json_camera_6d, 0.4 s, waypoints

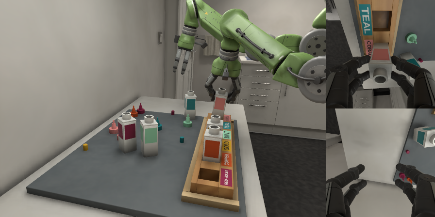R 74 -184 1050, -22 87 43, -12 41 -90, 62, tips 18 -39 147, 18 39 147, -18 39 147, -18 -39 147. L 209 -46 841, 0 80 60, -96 -17 22, 37, tips 18 26 146, 18 -27 146, -18 -27 146, -18 27 146. Base. Camera 355, 2 -95 -31
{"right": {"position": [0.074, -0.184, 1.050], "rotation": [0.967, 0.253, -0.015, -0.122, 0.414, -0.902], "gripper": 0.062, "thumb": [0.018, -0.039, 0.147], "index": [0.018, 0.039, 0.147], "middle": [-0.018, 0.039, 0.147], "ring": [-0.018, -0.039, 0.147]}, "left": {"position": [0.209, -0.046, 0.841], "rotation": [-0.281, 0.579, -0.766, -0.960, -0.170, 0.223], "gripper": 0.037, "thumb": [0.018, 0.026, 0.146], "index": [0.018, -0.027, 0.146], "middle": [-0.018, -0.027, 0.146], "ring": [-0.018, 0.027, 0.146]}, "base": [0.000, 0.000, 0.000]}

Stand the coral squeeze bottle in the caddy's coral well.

{"right": {"position": [0.073, -0.183, 1.051], "rotation": [0.967, 0.252, -0.015, -0.122, 0.414, -0.902], "gripper": 0.062, "thumb": [0.018, -0.039, 0.146], "index": [0.018, 0.039, 0.147], "middle": [-0.018, 0.039, 0.147], "ring": [-0.018, -0.039, 0.147]}, "left": {"position": [0.203, -0.027, 0.859], "rotation": [-0.267, 0.522, -0.810, -0.962, -0.099, 0.253], "gripper": 0.022, "thumb": [0.018, 0.017, 0.144], "index": [0.018, -0.014, 0.143], "middle": [-0.018, -0.014, 0.143], "ring": [-0.018, 0.014, 0.143]}, "base": [0.000, 0.000, 0.000]}
